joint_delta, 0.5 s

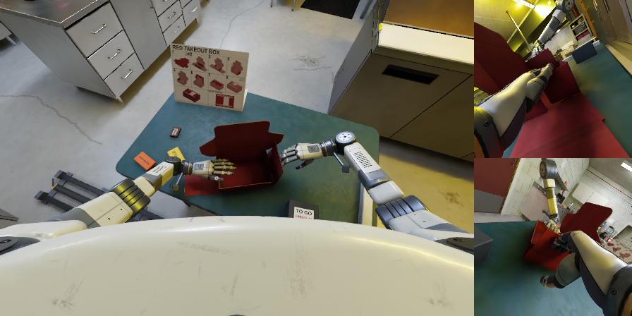R joints 20 34 -27 59 106 -84 -103, 449 -232 862, -9 45 -89, 1 89 45, 70, tips 15 4 124, 21 89 125, 4 89 125, -12 90 121, -27 91 108. L joints 28 15 -50 27 129 -76 -126, 426 81 762, -10 -61 -78, -7 79 -61, 28, tips 55 -104 75, 27 -141 100, 4 -153 102, -18 -145 97, -40 -122 85. Torso joints 870. Base. Head 0 62. Camera 113 -1 1563, 47 0 -88, 0 -100 0

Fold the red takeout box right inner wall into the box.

R547417408517388531583501t500499500i499500500m500501500r499500500l500500500 L506491499476500492497501t500500501i501498497r500500500l500500501 B500500500
